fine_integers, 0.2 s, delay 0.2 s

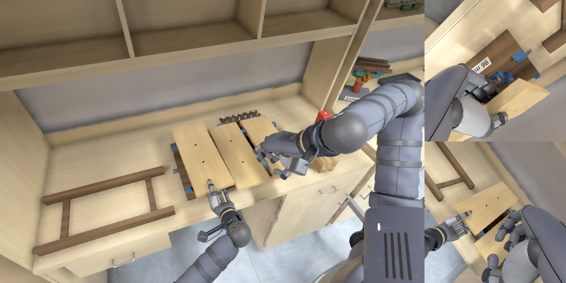R 361 -82 1135, 0 0 -100, 100 0 0, 10, tips 18 29 106, 18 65 108, 6 43 74, -10 40 66, -22 39 59. L 552 -50 892, 88 -39 28, -26 11 96, 11, tips 17 -35 124, 22 -61 124, 3 -61 125, -13 -59 120, -28 -57 108. Base. Camera 194 279 1624, 50 -47 -72, -68 -73 1
36090,-8224,113479,-22199,-22207,-72,1019,1753,2908,10629,1770,6525,10784,616,4330,7421,-985,3992,6605,-2169,3907,5943,55244,-4999,89182,11314,7333,9822,1076,1677,-3495,12417,2164,-6088,12440,294,-6054,12545,-1253,-5850,12035,-2760,-5732,10823,0,0,0

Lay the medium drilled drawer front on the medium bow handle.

36027,-8115,113505,-22201,-22213,-72,999,1748,2924,10633,1767,6528,10778,611,4332,7432,-988,3983,6602,-2118,3899,5896,55296,-5247,86420,11238,7287,9842,0,1665,-7299,10315,2025,-4179,11704,439,-4673,11970,-1153,-5455,11939,-2760,-5738,10822,2,0,2
